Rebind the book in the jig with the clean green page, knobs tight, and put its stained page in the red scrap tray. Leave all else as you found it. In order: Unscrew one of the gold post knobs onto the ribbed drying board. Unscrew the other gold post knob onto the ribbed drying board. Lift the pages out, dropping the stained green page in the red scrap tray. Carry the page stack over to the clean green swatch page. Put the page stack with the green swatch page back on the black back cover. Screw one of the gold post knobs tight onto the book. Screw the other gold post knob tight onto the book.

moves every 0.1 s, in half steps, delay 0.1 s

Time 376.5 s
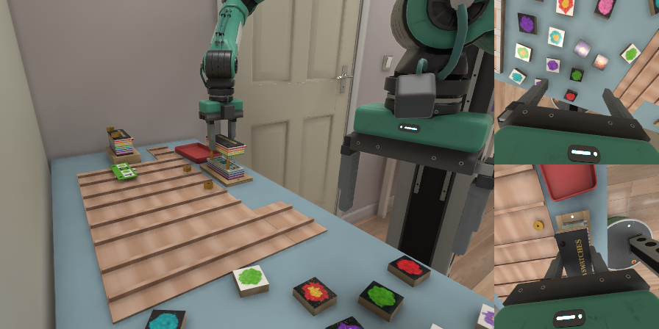C520 R484559441500600500583500556048e495454519 L542545319500600500428500570110e633493297

hold
R503500499
R503506499
R502508501
R502508501
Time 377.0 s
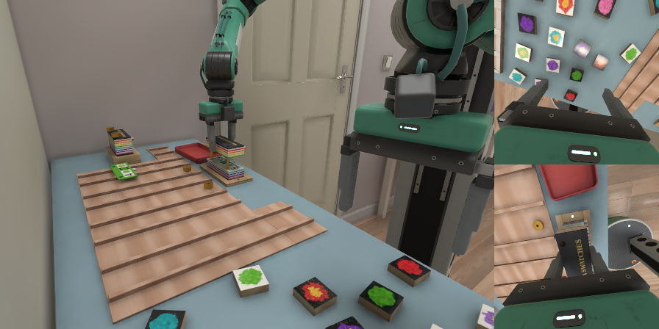C520 R484561441500600500583500556048e495455519 L542545319500600500428500570110e633493297

R502508501
R502510501
R503510499
R503508499
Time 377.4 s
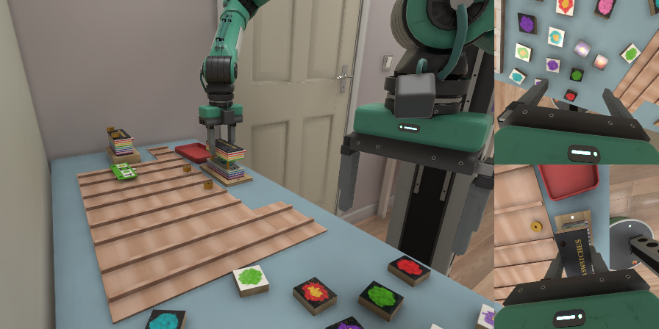C520 R483563441500600500583500556048e496457518 L542545319500600500428500570110e633493297

R502508501
R502510501
R503510499
R503508499
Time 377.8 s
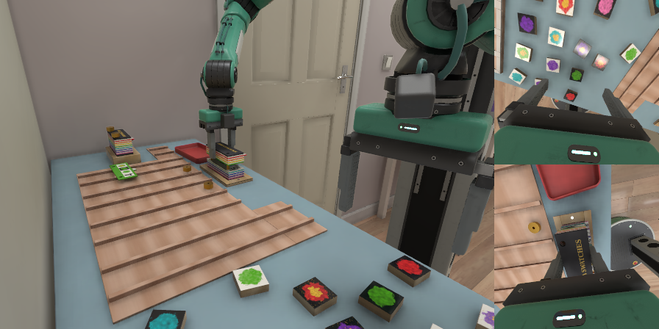C520 R483566441500600500583500556048e497459518 L542545319500600500428500570110e633493297

R504508502
R504508502
R503508499
R503508499
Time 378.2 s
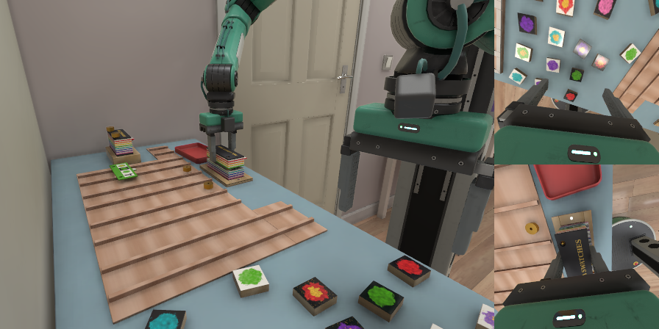C520 R483568441500600500583500556048e497461517 L542545319500600500428500570110e633493297

R502506501
R502502501
hold
hold
R503498499500500500506
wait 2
